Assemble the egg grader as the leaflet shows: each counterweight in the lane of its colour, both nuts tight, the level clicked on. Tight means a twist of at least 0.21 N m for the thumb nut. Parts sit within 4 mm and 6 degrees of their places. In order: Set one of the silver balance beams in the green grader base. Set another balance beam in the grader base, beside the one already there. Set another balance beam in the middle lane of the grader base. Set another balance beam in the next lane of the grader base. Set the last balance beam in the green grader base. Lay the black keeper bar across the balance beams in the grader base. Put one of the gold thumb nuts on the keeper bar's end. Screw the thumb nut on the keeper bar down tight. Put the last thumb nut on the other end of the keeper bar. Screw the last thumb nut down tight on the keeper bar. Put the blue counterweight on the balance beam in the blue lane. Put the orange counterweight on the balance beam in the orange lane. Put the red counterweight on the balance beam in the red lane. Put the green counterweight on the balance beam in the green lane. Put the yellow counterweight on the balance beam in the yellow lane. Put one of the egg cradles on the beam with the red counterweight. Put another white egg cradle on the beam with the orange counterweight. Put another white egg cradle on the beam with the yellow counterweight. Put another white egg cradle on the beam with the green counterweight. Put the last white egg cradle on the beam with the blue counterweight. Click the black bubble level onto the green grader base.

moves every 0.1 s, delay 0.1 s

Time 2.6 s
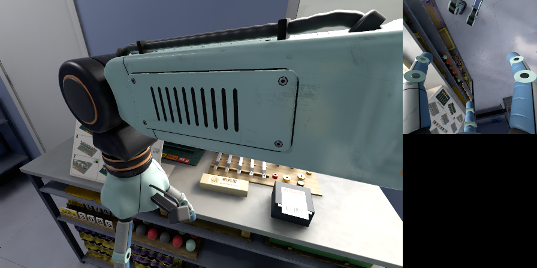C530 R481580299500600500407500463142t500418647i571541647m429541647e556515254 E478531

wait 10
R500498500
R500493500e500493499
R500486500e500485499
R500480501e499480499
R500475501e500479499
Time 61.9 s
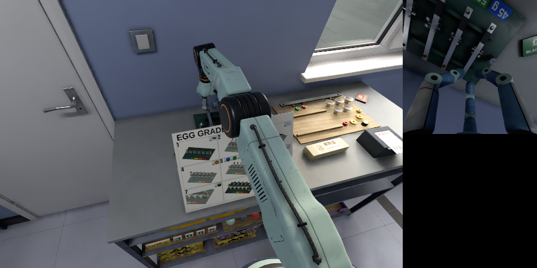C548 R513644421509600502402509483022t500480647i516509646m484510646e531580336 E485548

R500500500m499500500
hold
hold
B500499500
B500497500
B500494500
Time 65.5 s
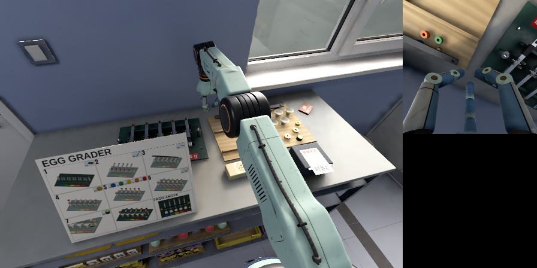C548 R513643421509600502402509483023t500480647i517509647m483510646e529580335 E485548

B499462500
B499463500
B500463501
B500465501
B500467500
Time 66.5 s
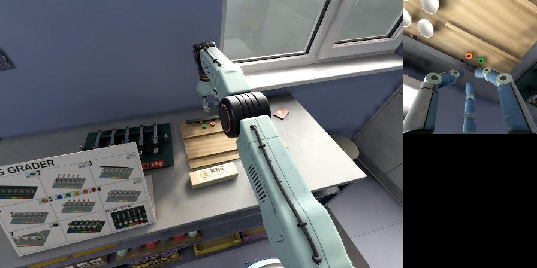C548 R513643420509600502402509483023t500480647i517509647m483510646e530580335 E485548

B500475500
B500477500
B500479500
B500482500
B500484500
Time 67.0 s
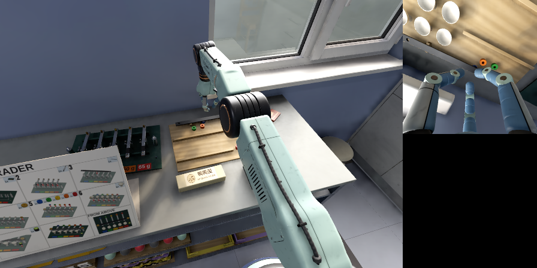C548 R513643420509600502402509483023t500480647i517509647m483510646e530580336 E485548

B500486500
B500488500
B500490500
B500492500
B500494500
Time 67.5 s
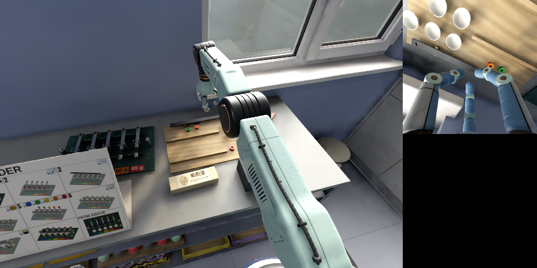C548 R513643420509600502402509483023t500480647i517509647m483510646e531580336 E485548

hold
hold
hold
hold
hold
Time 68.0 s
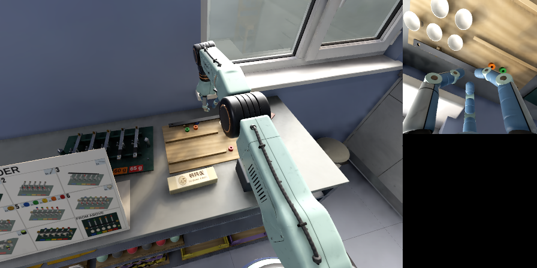C548 R513643421509600502402509483023t500480647i517509647m483510646e532580336 E485548

R500501501501507501500t500497500i503502500m497502500
R499502502502515501500t500490500i509506500m491505500
R499503503503524502500i509505500
R499504504504532503500
R499506506505540504500
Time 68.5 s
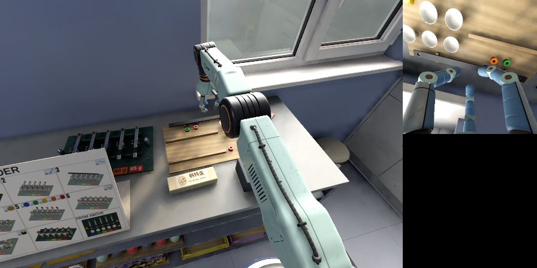C548 R513644422507600503401507511041t500471647i524514647m476514646e532581336 E485548

R498509507505545505500
R498515508505548506500
R498522509505548507500
R498525509504542507500
R498523509503535507500
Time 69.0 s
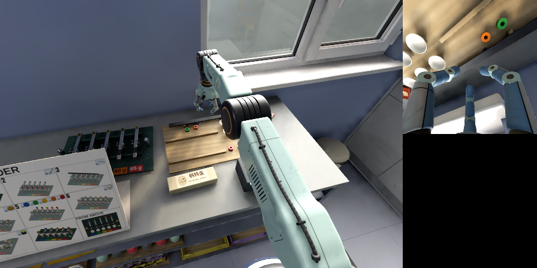C548 R511652426501600508442494581044t500470647i526515647m474515646e533583337 E485548

R499519507502526505500
R499513505501517503500
R499507502501508502500
hold
hold
